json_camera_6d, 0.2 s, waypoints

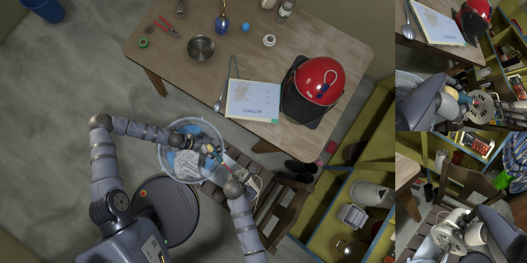R 220 248 985, -1 -12 99, 76 64 9, 0, tips 16 44 123, 22 52 126, 5 47 122, -12 45 120, -27 49 109. L 92 119 1017, 64 76 12, -62 60 -50, 14, tips 23 -29 123, 23 -60 125, 5 -56 123, -10 -43 56, -22 -41 51. Camera 1897, -1 -13 -99
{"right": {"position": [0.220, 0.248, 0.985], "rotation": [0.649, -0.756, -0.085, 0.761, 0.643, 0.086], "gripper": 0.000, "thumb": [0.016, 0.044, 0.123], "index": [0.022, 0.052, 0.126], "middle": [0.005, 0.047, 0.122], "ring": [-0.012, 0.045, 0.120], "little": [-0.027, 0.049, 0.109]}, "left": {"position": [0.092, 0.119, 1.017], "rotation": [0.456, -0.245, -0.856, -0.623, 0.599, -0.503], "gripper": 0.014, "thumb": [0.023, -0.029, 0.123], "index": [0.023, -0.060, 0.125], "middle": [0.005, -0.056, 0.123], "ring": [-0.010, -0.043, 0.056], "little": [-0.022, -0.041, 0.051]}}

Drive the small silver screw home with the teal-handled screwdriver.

{"right": {"position": [0.216, 0.244, 0.990], "rotation": [0.646, -0.759, -0.082, 0.763, 0.639, 0.095], "gripper": 0.000, "thumb": [0.019, 0.077, 0.104], "index": [0.018, 0.024, 0.111], "middle": [0.005, 0.043, 0.119], "ring": [-0.011, 0.041, 0.118], "little": [-0.025, 0.046, 0.108]}, "left": {"position": [0.099, 0.126, 1.016], "rotation": [0.176, 0.031, -0.984, -0.749, 0.653, -0.113], "gripper": 0.000, "thumb": [0.020, -0.060, 0.110], "index": [0.021, -0.045, 0.119], "middle": [0.005, -0.045, 0.118], "ring": [-0.010, -0.043, 0.056], "little": [-0.021, -0.041, 0.052]}}
